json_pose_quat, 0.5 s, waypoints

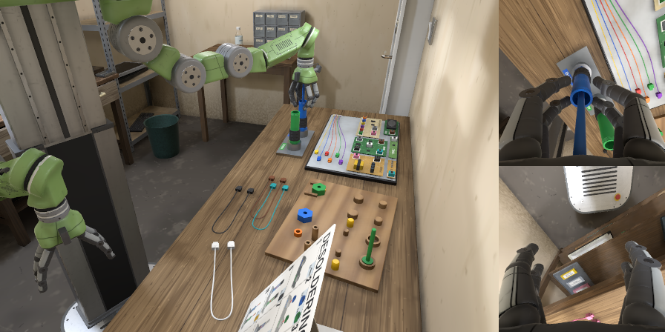R 272 -147 841, 0 0 -100, 9 100 0, 126, tips 18 -74 147, 18 74 147, -18 74 147, -18 -74 147. L 182 791 945, 0 2 -100, 100 -8 0, 31, tips 19 24 146, 18 -24 147, -18 -24 146, -18 24 146. Base. Camera 959 -232 1427, -63 58 -51, 69 72 -3
{"right": {"position": [0.272, -0.147, 0.841], "rotation": [0.000, -0.043, -0.999, -0.001], "gripper": 0.126, "thumb": [0.018, -0.074, 0.147], "index": [0.018, 0.074, 0.147], "middle": [-0.018, 0.074, 0.147], "ring": [-0.018, -0.074, 0.147]}, "left": {"position": [0.182, 0.791, 0.945], "rotation": [0.006, -0.736, -0.677, -0.005], "gripper": 0.031, "thumb": [0.019, 0.024, 0.146], "index": [0.018, -0.024, 0.147], "middle": [-0.018, -0.024, 0.146], "ring": [-0.018, 0.024, 0.146]}, "base": [0.000, 0.000, 0.000]}

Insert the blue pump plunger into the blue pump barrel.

{"right": {"position": [0.272, -0.145, 0.842], "rotation": [0.000, -0.043, -0.999, 0.000]}, "left": {"position": [0.181, 0.791, 0.994], "rotation": [0.003, -0.736, -0.677, -0.002], "gripper": 0.023, "thumb": [0.019, 0.019, 0.145], "index": [0.018, -0.017, 0.145], "middle": [-0.018, -0.018, 0.145], "ring": [-0.018, 0.017, 0.145]}}
